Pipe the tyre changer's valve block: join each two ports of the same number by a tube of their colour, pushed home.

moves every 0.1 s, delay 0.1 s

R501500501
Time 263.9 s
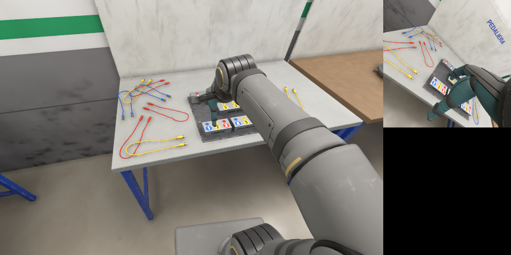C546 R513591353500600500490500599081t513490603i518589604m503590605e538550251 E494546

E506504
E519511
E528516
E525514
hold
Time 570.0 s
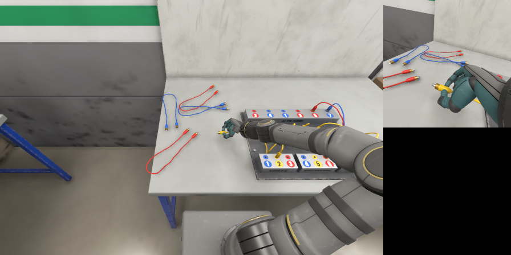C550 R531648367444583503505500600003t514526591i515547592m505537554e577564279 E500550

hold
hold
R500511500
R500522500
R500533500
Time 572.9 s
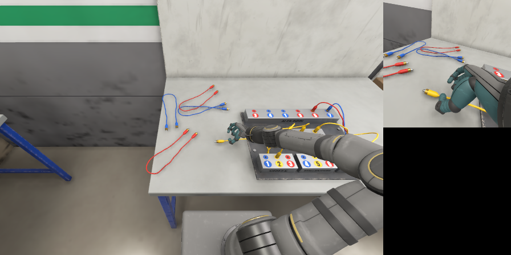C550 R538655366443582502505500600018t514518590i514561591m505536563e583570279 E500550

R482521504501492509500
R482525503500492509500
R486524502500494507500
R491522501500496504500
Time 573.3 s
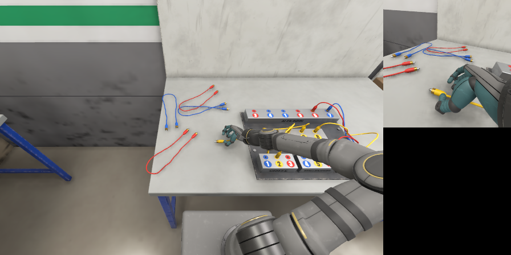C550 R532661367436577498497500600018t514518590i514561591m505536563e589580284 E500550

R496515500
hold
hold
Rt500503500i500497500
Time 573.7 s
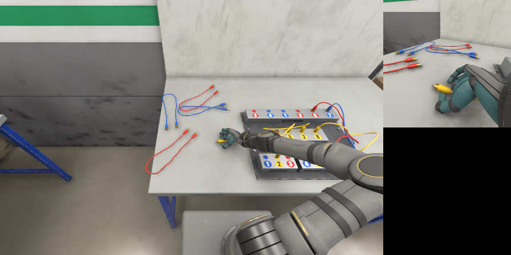C550 R531664367435576497495499600018t514518590i514561591m505536563e591584286 E500550

Rt500505500i500495500
hold
Ri501495500
Ri500496500
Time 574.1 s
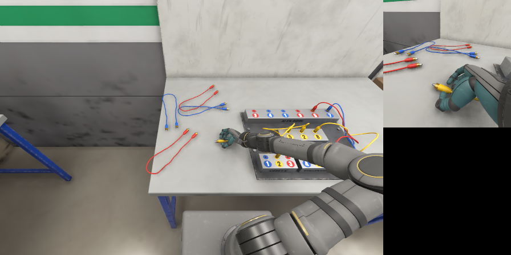C550 R531665367435576497495499600012t515522590i514557591m505536563e591584286 E500550

Rt499502500i500496500
Rt499502500i500496500
Rt499503500i500496500
Rt499504500i500496500
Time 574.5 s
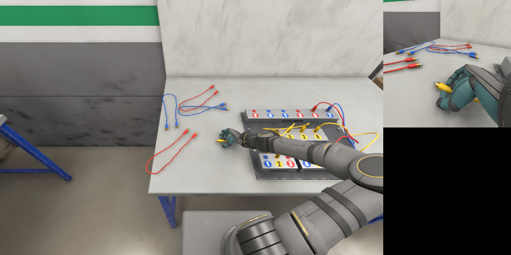C550 R531665367435576497495499600008t515523590i515552591m505536563e591584286 E500550

Ri500496500
R500501501t499500500i500496500
Rt499501500i500499500
Rt500506497i501495497m500500498
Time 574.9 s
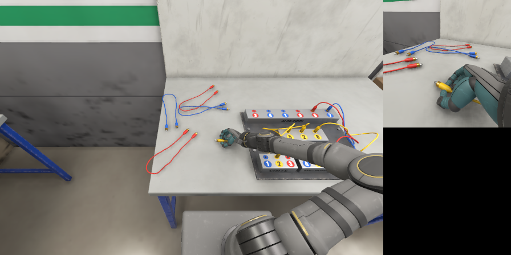C550 R531665367435576497495499600005t515525590i515549591m505536563e591584286 E500550

Rt501511496i502491495m500500497
R500500500t501512495i502490494
R500493500i502490495m500500497
R500484500
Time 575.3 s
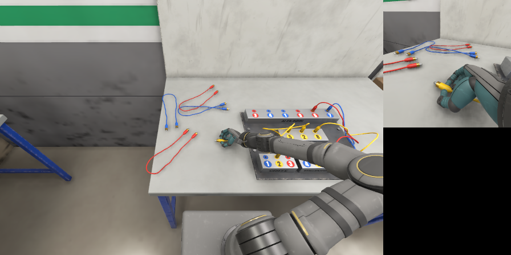C550 R531664367435576497495500600003t515526590i516548591m505537561e591584286 E500550

R500471501t500508497i501493497m500500497
R500462501t500506498i499496498
R500458501
R500460500i500495498m500500497e478466488
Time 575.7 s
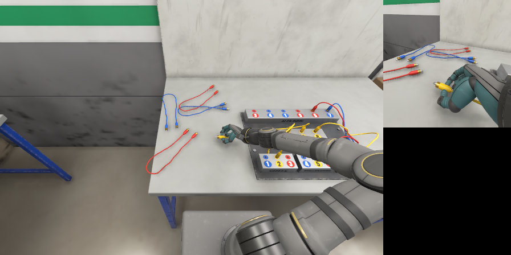C550 R531656367435576497495499600004t515526590i516548591m505537559e588578284 E500550

R500471500i501495498
hold
R500493500m500500498
hold
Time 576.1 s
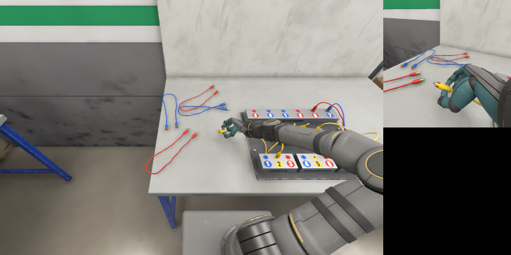C550 R531648367435576497495500600004t515526590i515548592m505537557e583570281 E500550

R500499500
Rm500500498
R500498500
R501491500
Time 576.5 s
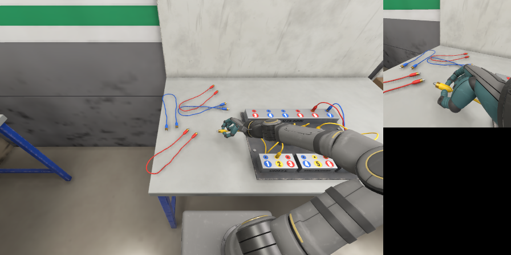C550 R531647367435576497495499600004t514526590i516548592m505538554e582569280 E500550

R504481499
R509471498500499500500
R515464496500498499500
R522459494500496498500
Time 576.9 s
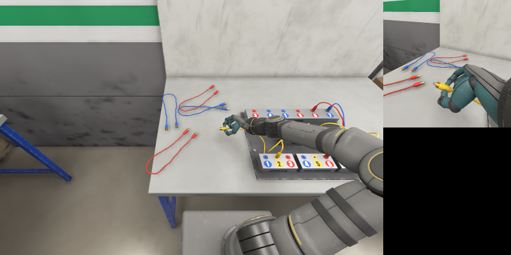C550 R533640366435576497494499600004t514526590i516548592m505537554e578564277 E500550

R527455493500495497500
R531454492500494497500t501507498i501494497m500500499
R533454491500493496500t501508497i501493496
R535457491500493495500t501509497i501492496
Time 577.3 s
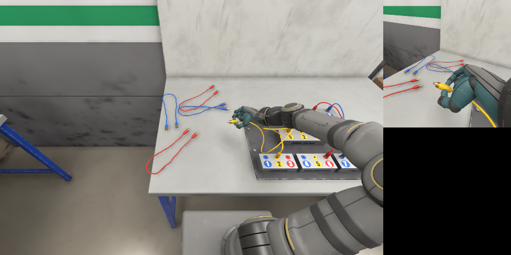C550 R542626364438578493489499599003t515527590i515548592m505537553e571558271 E500550

R536461490500493494500t501510496i502491495
R538466490501493493500t501511495i502490494
R540472489501493491500t501512494i502489493
R542477488502493489500t502510496i502490495
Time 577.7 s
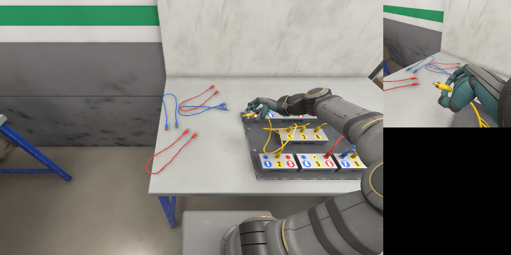C550 R552616361443582490482500598003t514527590i516548592m505537553e568555269 E500550

R542482488502493488500t502506498i501493497
R542486488503493486500t502505498i498495497
R542490488503493484500i497495497
R543494487504493482500
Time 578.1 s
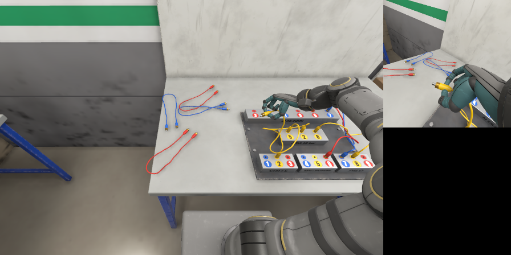C550 R567611357457590489474500597003t514527590i516548592m505537553e567554267 E500550

R543496487505493480500
R542498487506493478500
R542498487507493476500
R542499487508493474500
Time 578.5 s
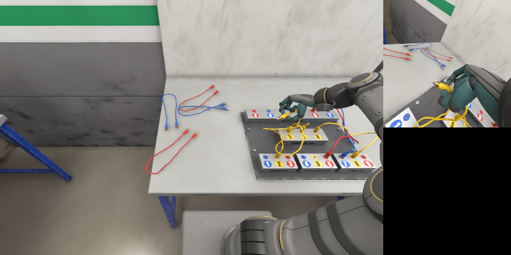C550 R579610353476597491468501595003t514527590i516548592m505537553e565554265 E500550

R542499486509493473500e484493489
R543500486510493471500e481493488
R544501485511493470500e478492488
R545503485512494468500e477492488
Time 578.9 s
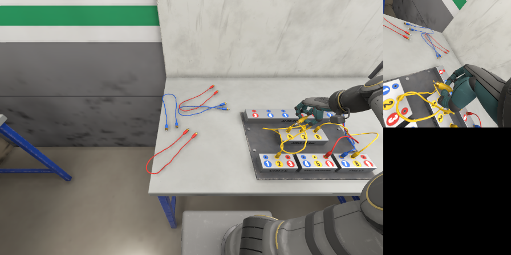C550 R595610348509600502461502592003t514527590i516548592m505537553e559551262 E500550

R546506484514494467500
R547512484515494466500
R547519484515494466500
R541530485515494467500
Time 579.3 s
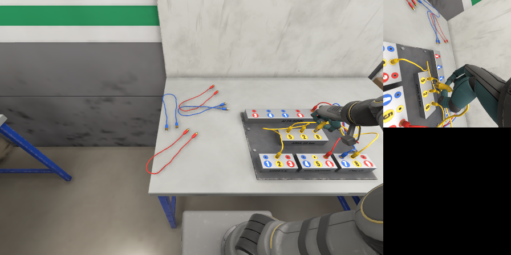C550 R608612344538591516456502590003t514527590i516548592m505537553e555550258 E500550

R534540487515495469500
R523547491514495473500t502508497i501493496
R514549495511496478500t502509496i501492495
R507547498507497485500t502510496i501491495
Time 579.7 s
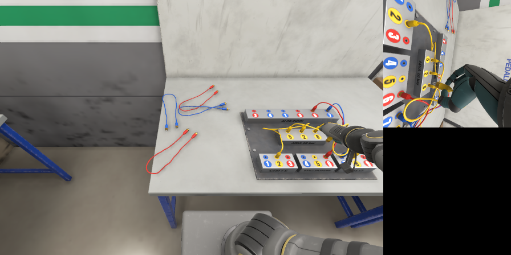C550 R620623341563571532452503588003t515527590i516548592m505537553e564555245 E500550

R503544499504499492500t502511495i502490494
R502539500t502512495i502489494
R501534500t501508497i500492496
R501528501t502505498i496494497
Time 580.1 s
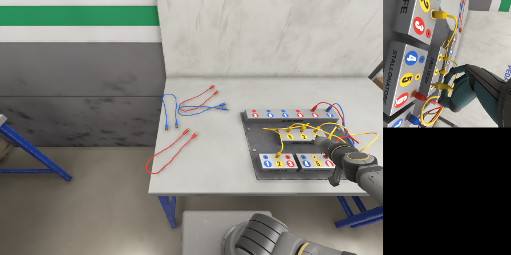C550 R621636340569563536451504587002t514528590i520547592m505537553e576566238 E500550

R500522501
R500515501i500494497
Ri501495497
hold
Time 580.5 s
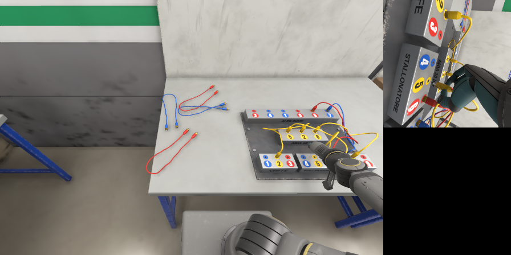C550 R621643341569563536451504587003t515527590i515548592m505537553e581570238 E500550

hold
hold
R500501501
R500502501499500499500
R500503501
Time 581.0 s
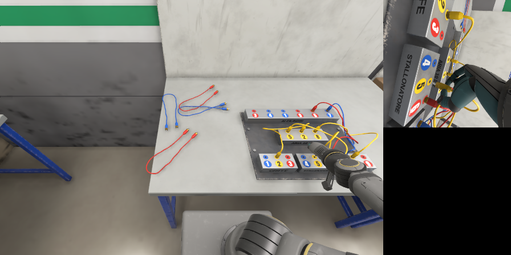C550 R621644340569563536451504587003t515527590i516548592m505537553e582571238 E500550

R500504500
R500504500
R500505500
R501505501
